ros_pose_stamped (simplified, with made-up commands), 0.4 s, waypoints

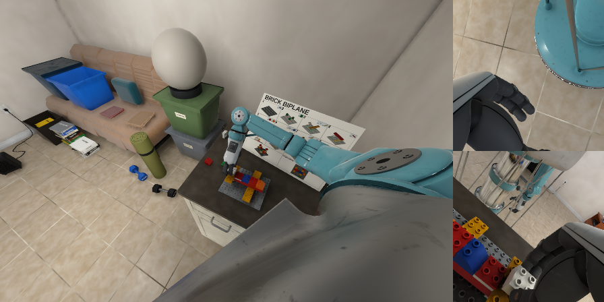R 377 -273 1000, -1 0 -100, -47 88 0, 25, tips 15 28 124, 19 68 125, 4 68 125. L -75 280 593, -69 6 -72, -73 -3 69, 52, tips 15 -13 124, 21 -80 125, 4 -80 125. Base. Head -34 49. Camera 89 -44 1534, 54 -37 -75, -57 -82 0
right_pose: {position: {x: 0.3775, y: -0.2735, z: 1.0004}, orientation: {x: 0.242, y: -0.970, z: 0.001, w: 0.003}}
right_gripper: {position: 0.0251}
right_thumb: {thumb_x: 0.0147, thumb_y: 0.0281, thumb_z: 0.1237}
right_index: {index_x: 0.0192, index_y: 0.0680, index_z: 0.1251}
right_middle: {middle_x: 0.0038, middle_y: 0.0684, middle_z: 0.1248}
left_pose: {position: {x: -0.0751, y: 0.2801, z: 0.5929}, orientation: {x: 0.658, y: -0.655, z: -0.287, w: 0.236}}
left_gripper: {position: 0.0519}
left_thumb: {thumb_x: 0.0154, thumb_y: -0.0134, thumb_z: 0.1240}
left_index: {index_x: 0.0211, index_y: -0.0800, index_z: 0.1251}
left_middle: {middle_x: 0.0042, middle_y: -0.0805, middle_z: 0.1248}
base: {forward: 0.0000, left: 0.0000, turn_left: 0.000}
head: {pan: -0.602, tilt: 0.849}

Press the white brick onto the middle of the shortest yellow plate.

right_pose: {position: {x: 0.3787, y: -0.2732, z: 0.9988}, orientation: {x: 0.245, y: -0.970, z: 0.001, w: 0.002}}
right_gripper: {position: 0.0104}
right_thumb: {thumb_x: 0.0179, thumb_y: 0.0632, thumb_z: 0.1087}
right_index: {index_x: 0.0198, index_y: 0.0419, index_z: 0.1152}
right_middle: {middle_x: 0.0041, middle_y: 0.0547, middle_z: 0.1198}
left_pose: {position: {x: -0.0750, y: 0.2802, z: 0.5929}, orientation: {x: 0.658, y: -0.655, z: -0.287, w: 0.236}}
left_thumb: {thumb_x: 0.0148, thumb_y: -0.0132, thumb_z: 0.1237}
left_index: {index_x: 0.0211, index_y: -0.0802, index_z: 0.1251}
left_middle: {middle_x: 0.0043, middle_y: -0.0806, middle_z: 0.1248}
base: {forward: 0.0001, left: 0.0001, turn_left: 0.000}
